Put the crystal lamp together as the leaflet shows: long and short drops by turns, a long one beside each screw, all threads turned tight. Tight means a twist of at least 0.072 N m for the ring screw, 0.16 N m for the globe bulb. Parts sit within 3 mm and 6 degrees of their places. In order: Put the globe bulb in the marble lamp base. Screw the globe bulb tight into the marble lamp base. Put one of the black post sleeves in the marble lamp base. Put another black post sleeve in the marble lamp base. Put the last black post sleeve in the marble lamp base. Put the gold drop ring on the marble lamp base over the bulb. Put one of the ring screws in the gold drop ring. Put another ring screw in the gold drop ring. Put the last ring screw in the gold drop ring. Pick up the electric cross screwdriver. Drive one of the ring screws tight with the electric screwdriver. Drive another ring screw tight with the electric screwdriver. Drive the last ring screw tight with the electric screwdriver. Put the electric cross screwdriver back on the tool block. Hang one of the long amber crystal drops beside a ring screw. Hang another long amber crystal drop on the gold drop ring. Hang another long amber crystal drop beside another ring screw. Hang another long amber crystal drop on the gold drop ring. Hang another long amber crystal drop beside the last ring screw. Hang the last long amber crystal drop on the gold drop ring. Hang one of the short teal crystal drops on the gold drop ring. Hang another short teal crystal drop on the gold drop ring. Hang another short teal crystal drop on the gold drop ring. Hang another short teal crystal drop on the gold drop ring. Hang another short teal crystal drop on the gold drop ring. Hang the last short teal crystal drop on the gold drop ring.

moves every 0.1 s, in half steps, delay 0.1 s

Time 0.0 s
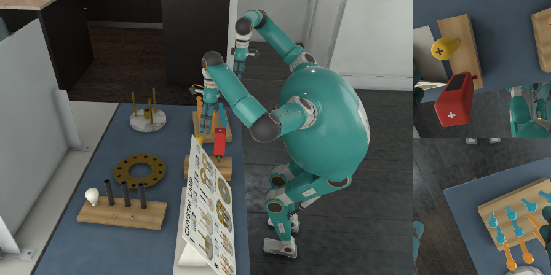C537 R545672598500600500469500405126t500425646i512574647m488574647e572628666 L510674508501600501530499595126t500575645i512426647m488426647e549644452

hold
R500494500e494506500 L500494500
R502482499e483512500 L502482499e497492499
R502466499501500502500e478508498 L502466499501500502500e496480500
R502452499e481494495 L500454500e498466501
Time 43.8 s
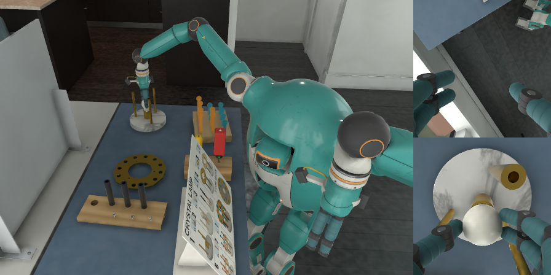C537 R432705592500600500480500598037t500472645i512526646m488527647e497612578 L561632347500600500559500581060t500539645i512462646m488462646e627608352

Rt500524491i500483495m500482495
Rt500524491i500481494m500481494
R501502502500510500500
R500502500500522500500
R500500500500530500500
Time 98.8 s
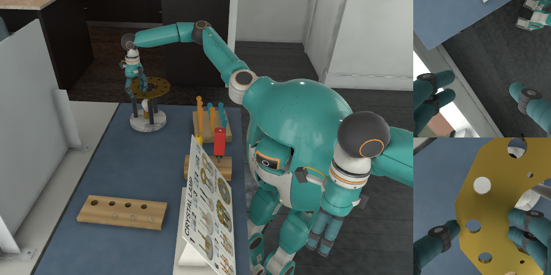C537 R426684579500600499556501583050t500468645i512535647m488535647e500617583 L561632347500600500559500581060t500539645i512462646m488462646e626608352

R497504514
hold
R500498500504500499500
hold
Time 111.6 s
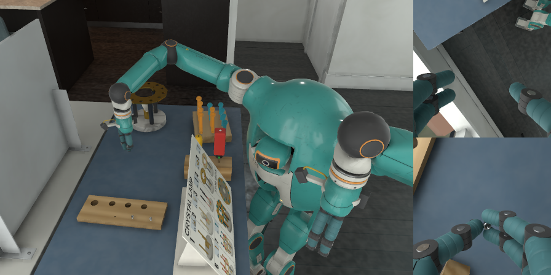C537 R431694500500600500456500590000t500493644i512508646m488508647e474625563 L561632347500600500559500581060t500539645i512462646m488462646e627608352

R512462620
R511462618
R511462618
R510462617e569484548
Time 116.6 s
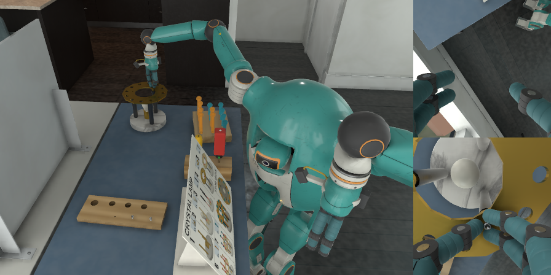C537 R443688603500600500456500590000t500493644i512509646m488508647e515617590 L561632347500600500559500581060t500539645i512462646m488462646e626608352

Ri500503499
hold
hold
Ri500504500
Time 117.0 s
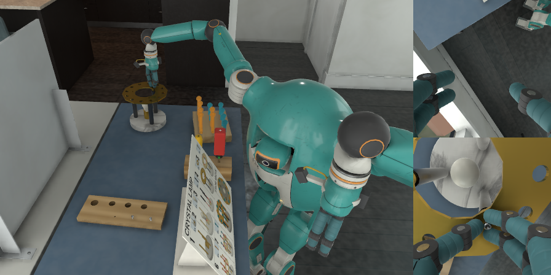C537 R443688603500600500456500590000t500493644i512511646m488508647e515617590 L561632347500600500559500581060t500539645i512462646m488462646e626608352

Ri500505501
Ri500504501
hold
hold
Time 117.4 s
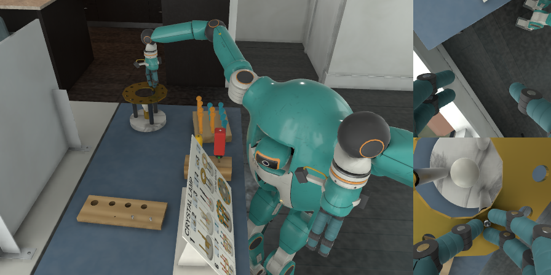C537 R443688603500600500456500590002t500493644i512516646m488508647e515617590 L561632347500600500559500581060t500539645i512462646m488462646e626608352

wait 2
R499460487t500492501i500498500m500506500
R498428468500498500500
R499448429500496500500
R498484393500496500500e502498499
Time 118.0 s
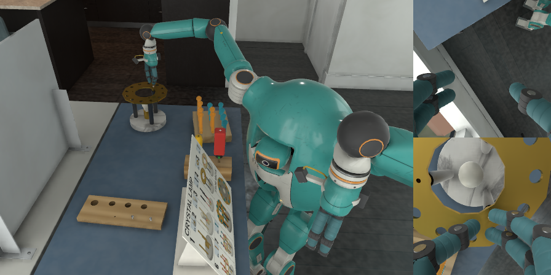C537 R442678598499600500456500590010t500486645i512515646m488513647e516615589 L561632347500600500559500581060t500539645i512462646m488462646e626608352

R496502379499494498500e493502499
R497508374499494498500e481500495
R497508376500494500500e473500492
R497510376498494501500
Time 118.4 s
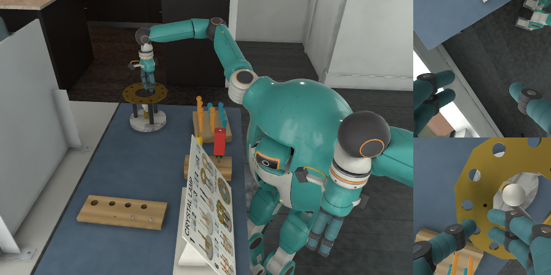C537 R442678572500600501452499588012t500485645i512514646m488514647e513615588 L561631347500600500559500581060t500539645i512462646m488462646e627608352

R498510372
R498512373497496499500
R499520375499494498500
R499528380500494500500
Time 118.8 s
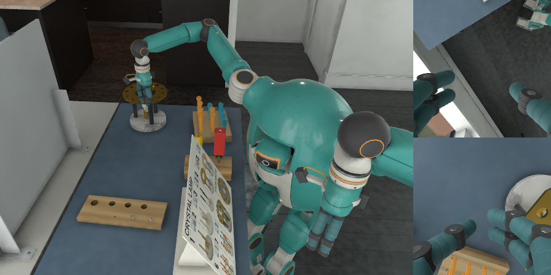C537 R441681544500600501448500586012t500485645i512514646m488514647e501616583 L561632347500600500559500581060t500539645i512462646m488462646e626608352

R497532380498494501500
R498532378498494501500
R498532378498494501500
R498532378498494501500
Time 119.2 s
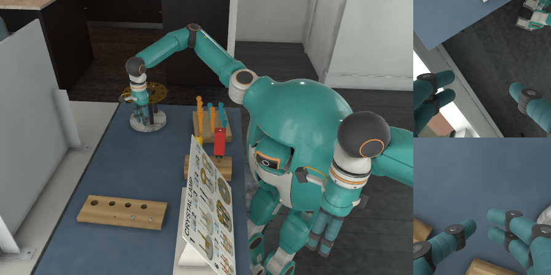C537 R441688517500600501445499583012t500485645i512514646m488514647e484620573 L561632347500600500559500581060t500539645i512462646m488462646e626608352

R499534380500494500500
R499532380500494500500e428528419
R499532380498496501500e438522411
R498532378498496501500
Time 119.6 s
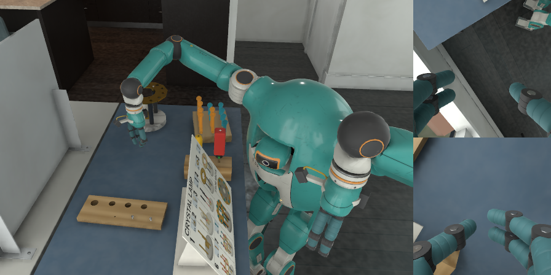C537 R440695491500600501441499581012t500485645i512514646m488514647e469626554 L561631347500600500559500581060t500539645i512462646m488462646e627607352

R499534380498494501500
R497532380498494501500
R499532380498494501500
R500534382500494500500
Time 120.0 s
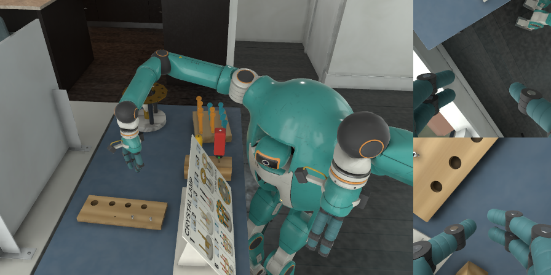C537 R440702464501600501438500578012t500485645i512514646m488514647e459634531 L561632347500600500559500581060t500539645i512462646m488462646e627608352

R500536383500494500500e487528387
R499544390e495528392
R499556423499496503500
R500562461
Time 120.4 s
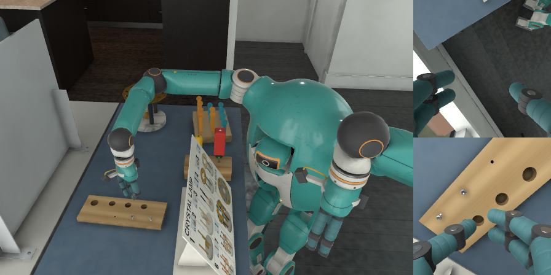C537 R440711439501600501435500576012t500485645i512514646m488514647e458641508 L561632347500600500559500581060t500539645i512462646m488462646e626608352

R500542489
hold
hold
hold
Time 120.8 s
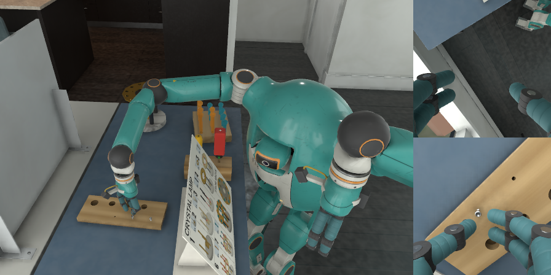C537 R439718437500600501434500575012t500485645i512514646m488514647e458644506 L561631347500600500559500581060t500539645i512462646m488462646e626608352

R500502500
hold
hold
hold
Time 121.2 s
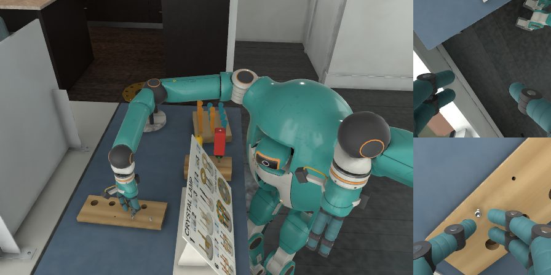C537 R439718437500600501434500575012t500485645i512514646m488514647e458644506 L561632347500600500559500581060t500539645i512462646m488462646e626608352

Rt500508499i500494500m500494500
hold
hold
hold
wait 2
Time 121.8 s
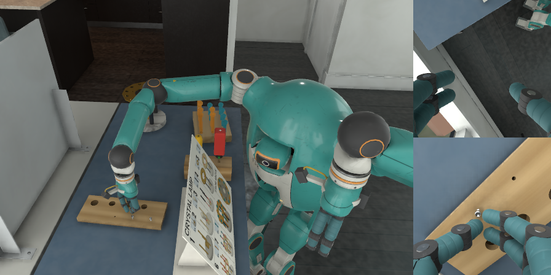C537 R439718437500600501434500575000t500493644i512508646m488508647e458644506 L561632347500600500559500581060t500539645i512462646m488462646e626608352

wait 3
R503510492
R507522484
R507530486
R503528492
R502522499
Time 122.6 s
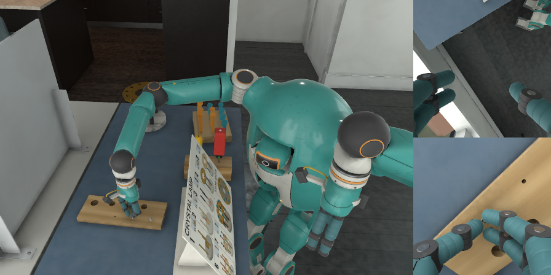C537 R441723434500600501434500575000t500493644i512508646m488508647e459648503 L561632347500600500559500581060t500539645i512462646m488462646e626608352

R500516500
R500508500
hold
R500502500
